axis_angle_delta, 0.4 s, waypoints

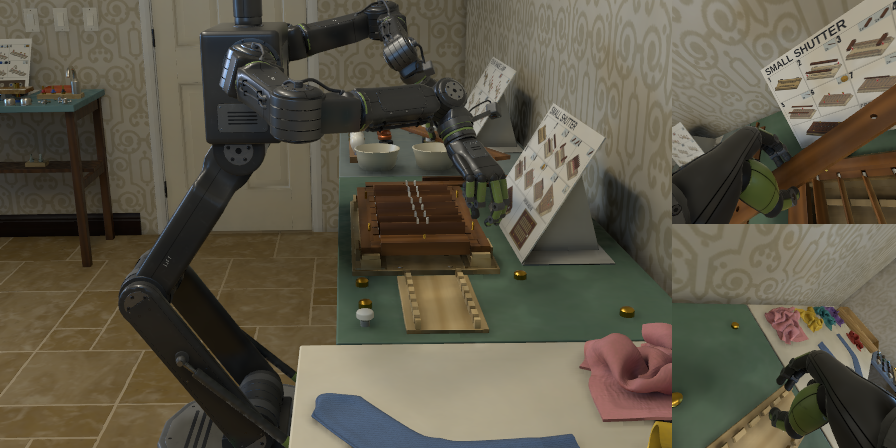R 484 -463 152, 0 0 -100, 50 -87 0, 32, tips 15 24 124, 24 70 125, 6 70 125, -10 40 67, -21 39 59. L 468 67 195, 2 -1 -100, -92 -40 -1, 34, tips 14 -20 124, 23 -69 125, 6 -69 125, -10 -43 56, -22 -41 51. Base. Camera 245 -1896 588, -2 95 -30, 100 1 -2

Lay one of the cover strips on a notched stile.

right position: 0.0 0.0 0.0; gripper: 3.2; thumb: 0.0 0.0 0.0; index: 0.0 0.0 0.0; middle: 0.0 0.0 0.0; ring: 0.0 0.0 0.0; little: -0.1 0.0 0.0
left position: 4.0 -11.5 -0.9; rotation: -0.04 -0.01 -1.00 20.7; gripper: 2.0; thumb: 0.2 -2.3 -0.6; index: -0.1 1.2 -0.3; middle: 0.0 1.1 -0.3; ring: 0.0 0.0 0.0; little: 0.0 0.0 0.0
base: 0.0 0.0 0.0
